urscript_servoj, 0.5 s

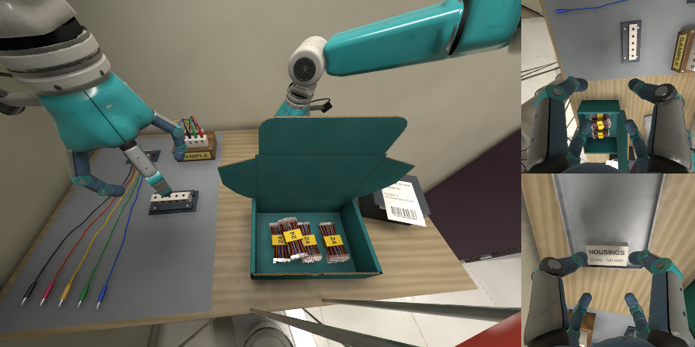R joints 49 34 -71 71 62 -62 -84, 495 -208 87, 9 7 -99, -66 75 -1, 74, tips 0 -44 123, 44 0 123, 0 44 123, -44 0 123. L joints 65 33 -77 113 69 -88 -60, 338 84 243, 0 1 -100, 88 47 1, 73, tips 0 43 123, 43 0 124, 0 -43 124, -44 0 123. Torso joints 653. Base. Head -17 53. Camera 147 -22 439, 57 -18 -80, -30 -95 0
servoj([0.8637, 0.5963, -1.2374, 1.2395, 1.0882, -1.0904, -1.4582]) # right
rq_move(105) # right
set_thumb([0.000, -0.044, 0.123]) # right
set_index([0.044, 0.000, 0.123]) # right
set_middle([0.000, 0.044, 0.123]) # right
set_ring([-0.044, 0.000, 0.123]) # right
servoj([1.1344, 0.5714, -1.3357, 1.9770, 1.2044, -1.5409, -1.0479]) # left
rq_move(107) # left
set_thumb([0.000, 0.043, 0.123]) # left
set_index([0.043, 0.000, 0.124]) # left
set_middle([0.000, -0.043, 0.124]) # left
set_ring([-0.044, 0.000, 0.123]) # left
set_torso([0.653])
set_base([0.000, 0.000, 0.0000])
set_head([-0.3014, 0.9289])

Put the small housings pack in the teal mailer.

servoj([0.8500, 0.5735, -1.2392, 1.1659, 1.0908, -1.0509, -1.5053]) # right
rq_move(104) # right
set_index([0.044, 0.000, 0.124]) # right
set_middle([0.000, 0.043, 0.123]) # right
servoj([1.1345, 0.5712, -1.3356, 1.9759, 1.2048, -1.5406, -1.0488]) # left
rq_move(106) # left
set_index([0.044, 0.000, 0.124]) # left
